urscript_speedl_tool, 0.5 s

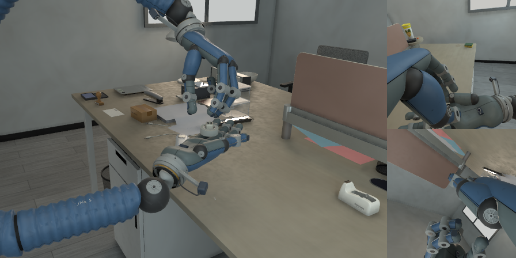R 74 274 897, 27 -86 44, 43 51 74, 46, tips 92 165 119, 46 229 155, 8 245 162, -31 231 155. L 33 286 882, -13 91 -40, -87 8 49, 40, tips 26 -42 198, 42 -108 200, 11 -108 199, -18 -64 107. Camera 625, 1 37 93, 100 -2 0

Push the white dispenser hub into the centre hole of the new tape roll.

speedl(in_tool([0.000, 0.000, 0.000, 0.00, 0.00, 0.00]), a=5) # right
rq_move(179) # right
set_thumb([0.000, 0.000, 0.000]) # right
set_index([0.000, 0.000, 0.000]) # right
set_middle([0.000, 0.000, 0.000]) # right
set_ring([0.000, 0.000, 0.000]) # right
speedl(in_tool([-0.091, 0.014, 0.004, -0.14, -0.63, 0.03]), a=5) # left
rq_move(188) # left
set_thumb([0.000, 0.000, 0.000]) # left
set_index([0.000, 0.000, 0.000]) # left
set_middle([0.000, 0.000, 0.000]) # left
set_ring([0.000, 0.000, 0.000]) # left
